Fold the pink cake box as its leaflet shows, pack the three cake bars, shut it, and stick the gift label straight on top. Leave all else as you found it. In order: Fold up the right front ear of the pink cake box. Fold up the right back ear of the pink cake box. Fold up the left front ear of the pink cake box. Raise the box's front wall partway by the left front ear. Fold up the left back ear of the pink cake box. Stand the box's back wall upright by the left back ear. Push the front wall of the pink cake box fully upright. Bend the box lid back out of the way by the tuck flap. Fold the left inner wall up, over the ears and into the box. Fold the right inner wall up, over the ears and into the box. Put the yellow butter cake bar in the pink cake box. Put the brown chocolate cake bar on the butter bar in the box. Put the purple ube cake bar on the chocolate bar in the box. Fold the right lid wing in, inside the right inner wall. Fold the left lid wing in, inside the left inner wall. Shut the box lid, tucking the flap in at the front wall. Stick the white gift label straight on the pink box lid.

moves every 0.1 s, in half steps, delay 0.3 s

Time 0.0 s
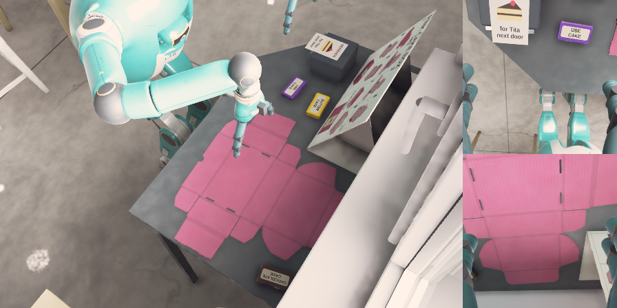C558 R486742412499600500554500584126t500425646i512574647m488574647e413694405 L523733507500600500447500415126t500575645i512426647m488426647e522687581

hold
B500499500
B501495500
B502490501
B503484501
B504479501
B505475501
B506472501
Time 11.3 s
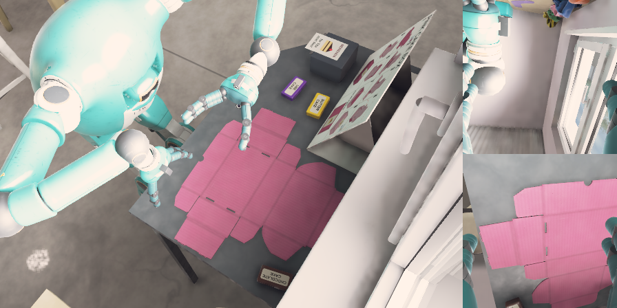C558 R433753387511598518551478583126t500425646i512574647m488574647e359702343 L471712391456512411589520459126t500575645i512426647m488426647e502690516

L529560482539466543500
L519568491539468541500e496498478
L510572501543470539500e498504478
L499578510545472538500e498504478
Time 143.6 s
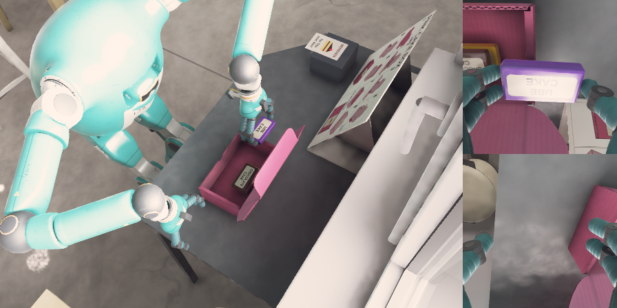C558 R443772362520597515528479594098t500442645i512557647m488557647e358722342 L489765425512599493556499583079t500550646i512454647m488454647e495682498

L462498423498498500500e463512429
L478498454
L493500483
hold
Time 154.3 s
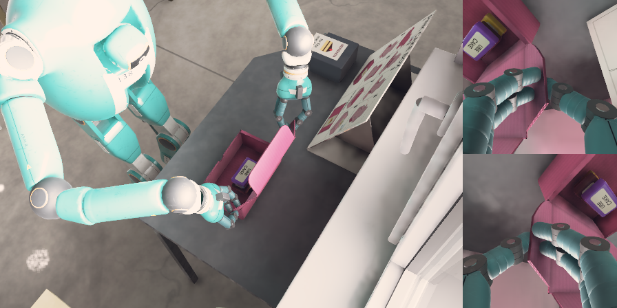C558 R472755366537590522489481597000t500487644i512501644m488505646e377713357 L511754423494590457594520529000t500508644i512494646m488489645e494700520

R482502551491542483500 L444502496489460485500
R480510553488538473500i500491496m500493497 L446508496482462477500
R480516551485534467500 L446514496476466470500
R480520545483530463500 L452520498472472468500t500490496i500512495m500504499
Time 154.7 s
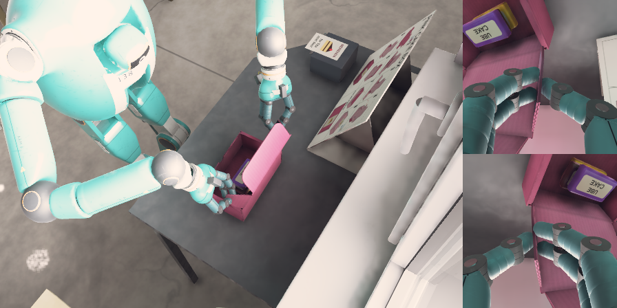C558 R469754374543590510515482597000t500487644i512502645m488503645e372715356 L503753423508590456583518553000t500507644i512493646m488491645e494699522

R483524541483524459500i500489494m500495497 L456524499470478468500
R483526533483516459500 L464528501470484468500
R482528527481510460500 L469530506472490468500i500514493
R482528521481504464500i500487493m500496498 L473532508474496468500
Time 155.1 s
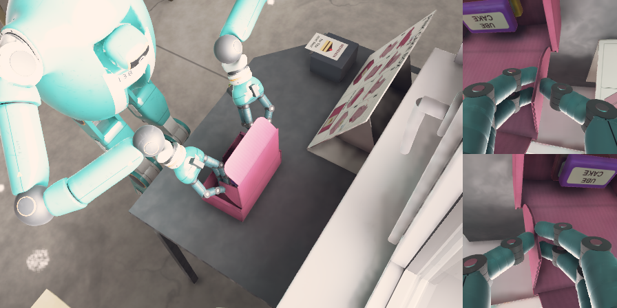C558 R464758384566573484537487592000t500487644i512503646m488502645e360728360 L492756423541573445571513570000t500507644i512492647m488491645e492709526

R484530519479500466500 L477534508479500466500
R487530515478500470500 L481534507482500469500
R487528513480500472500 L484534505484500471500
R489528509482498473500 L488534505484500473500e471546506
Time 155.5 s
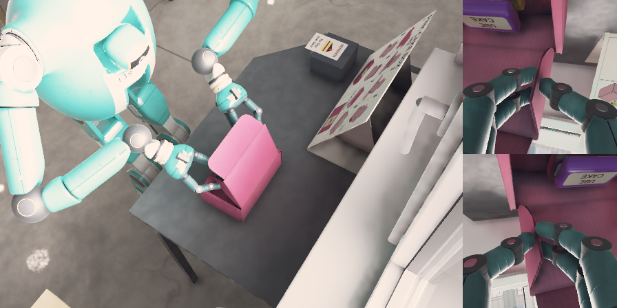C558 R461763388581551472538490592000t500487644i512504646m488501645e348741368 L487761425558550436570510571000t500507644i512491647m488491645e486724529

R493528508482498475500i500486492m500497499e460536545 L490534505484500473500e474540504
R496528506482500475500e468536550 L492534501486500475500
R498524506482500477500 L494532502488500477500
R498516506487498487500 L496522500493500483500
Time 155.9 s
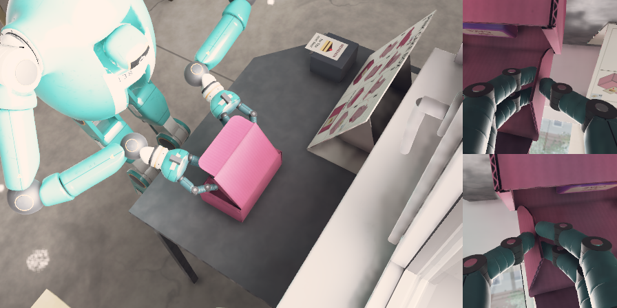C558 R458769389589530466537495593000t500487644i512504646m488501645e339749378 L485767426566529431571504570000t500507644i512491647m488492645e480734531

R500506504
Lt500491496i500515492m500502499
R502502502498500500500
Rt500510496i500485491m500498499
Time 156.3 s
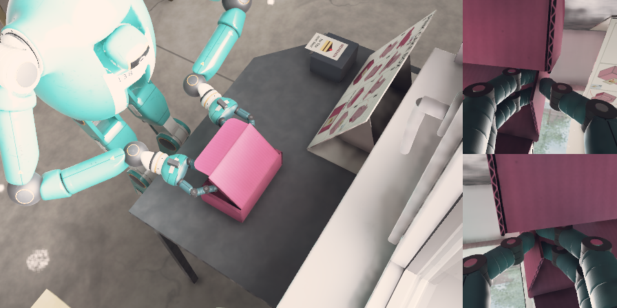C558 R458772390592517464536499593000t500487644i512504646m488501645e335754385 L484770427569516430571501570000t500507644i512491647m488492645e477738531

hold
Lt500493497i500512494
L498506500t500498499i500504498m500501500
Rt500512496i500490495 Lt500501500i500499500m500499500
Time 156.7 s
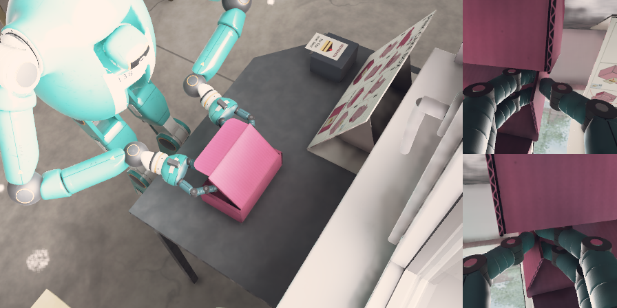C558 R457772390592517464536499593000t500487644i512502644m488501645e334754385 L484770427569516429571501570000t500507644i512492647m488491645e477738531

L496504500t500502500i500498500m500498500
Lt500503500i500497500m500496500
Rt500512495i500488494m500496499 L498502502t500503500i500495500m500495500
L498500506500500500500t500514500i500487500m500487501
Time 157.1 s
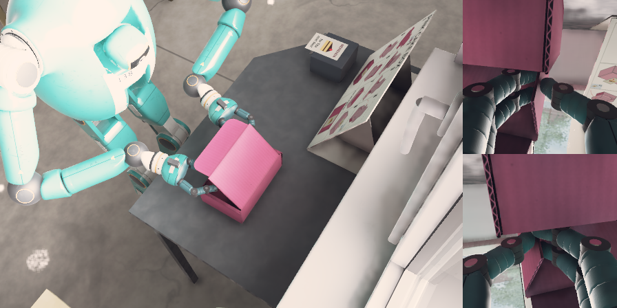C558 R458772390592517464536499593000t500487645i512501644m488502645e335754385 L483770427569517429571501570002t500509644i512490647m488490645e477739531

L487498515t500521500i500484500m500484501
L474494528t500521500m500488501
Rt500508497i500492497m500498499 L471490542500500506500t500509501
Ri500493497 L478484550501498514500t500500501
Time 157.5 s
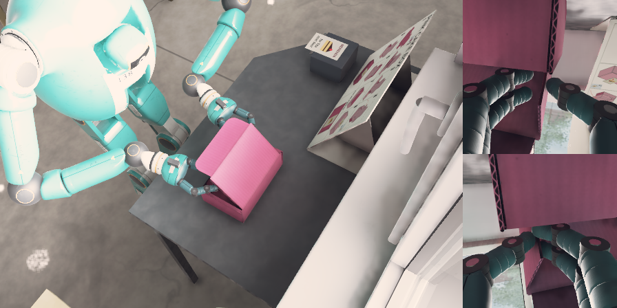C558 R458772390592517464536499593000t500487645i512500643m488502646e335754385 L482770428569517429572501570026t500522645i512480647m488479646e476739532

Rt500509497 L504482552500496530500
Rm500497498 L530482551501494544500t500497500m500499500e530448558
L542480547500494552500e536430559
L541474541500494552500e534422555
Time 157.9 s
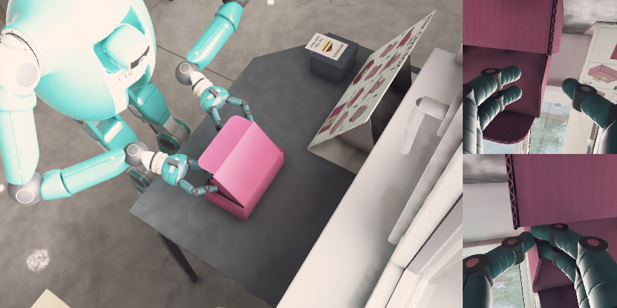C558 R458772390592517464536500593000t500487645i512499644m488503646e335754385 L478767438567525430570509571040t500530646i512473647m488473646e477737541

L532468525500494552500
Rt500511495i500492496m500495498 L524462506502494554500
Rt500510496i500493497m500496499 L515456489502492554500
Ri500492496m500495498 L508450477502492554500
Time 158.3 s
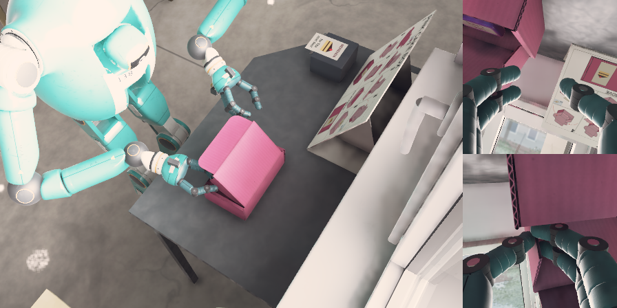C558 R458772390592517464536500593000t500487645i512499644m488503646e335754385 L486763447556549433558534574039t500529645i512472647m488473646e484722552

Ri500493497m500496499 L504448470502492552500
Rt500511495i500492496m500495498 L503450466502490552500
Rt500510496i500493497m500496498 L495456461504484550500
L489464457508478549500e519468439
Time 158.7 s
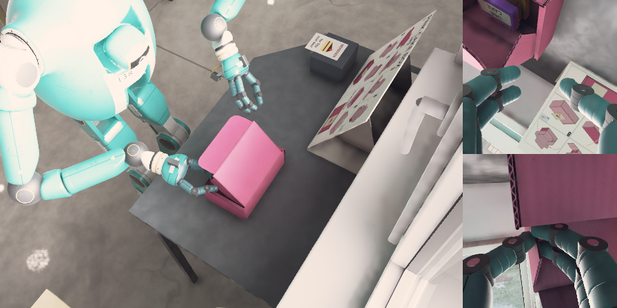C558 R458772390592517464536500593000t500488645i512499644m488503647e335754385 L488752442537568437537552577039t500529645i512472647m488473646e490708550

Rt500511495i500492496m500495497 L483474455513470541500
Rt500510496i500493496m500496498 L480484450515464535500
L472496448518460529500
Rt500511495i500492496m500495498 L472500448522458524500
